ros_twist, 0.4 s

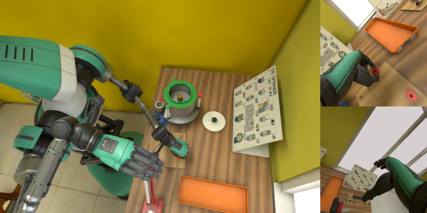R 452 -219 571, 49 -9 -87, 85 -15 50, 96, tips 15 -12 123, 21 106 124, 4 106 125, -13 107 122, -28 104 102. L 526 -45 70, 0 -1 -100, -98 19 0, 10, tips 16 -29 124, 15 -62 125, 7 -45 63, -10 -42 57, -22 -41 52. Base. Camera 574 -343 1129, -18 47 -86, 97 22 -8

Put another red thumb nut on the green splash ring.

right_twist: {linear: {x: 0.000, y: 0.000, z: 0.000}, angular: {x: 0.00, y: 0.00, z: 0.00}}
right_gripper: {position: 0.096}
right_thumb: {thumb_x: 0.000, thumb_y: 0.000, thumb_z: 0.000}
right_index: {index_x: 0.000, index_y: 0.000, index_z: 0.000}
right_middle: {middle_x: 0.000, middle_y: 0.000, middle_z: 0.000}
right_ring: {ring_x: 0.000, ring_y: 0.000, ring_z: 0.000}
right_little: {little_x: 0.000, little_y: 0.000, little_z: 0.000}
left_twist: {linear: {x: -0.026, y: 0.103, z: 0.194}, angular: {x: 0.02, y: 0.01, z: 0.34}}
left_gripper: {position: 0.000}
left_thumb: {thumb_x: 0.000, thumb_y: 0.000, thumb_z: 0.000}
left_index: {index_x: 0.000, index_y: 0.000, index_z: 0.000}
left_middle: {middle_x: 0.000, middle_y: 0.000, middle_z: 0.000}
left_ring: {ring_x: 0.000, ring_y: 0.000, ring_z: 0.000}
left_little: {little_x: 0.000, little_y: 0.000, little_z: 0.000}
cmd_vel: {linear: {x: 0.000, y: 0.000}, angular: {z: 0.000}}
